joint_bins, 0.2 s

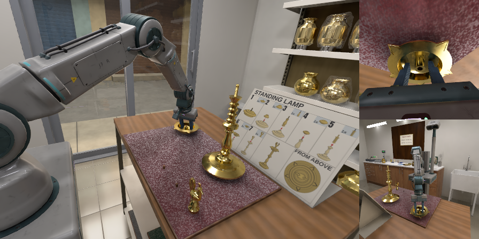R joints -20 60 9 74 -10 26 -3, 693 312 35, 29 20 -93, -57 82 0, 40. Torso joints 548. Camera 197 -387 447, 49 77 -40, 85 -52 6

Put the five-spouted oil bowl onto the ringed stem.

128 128 128 128 128 128 128 0 128
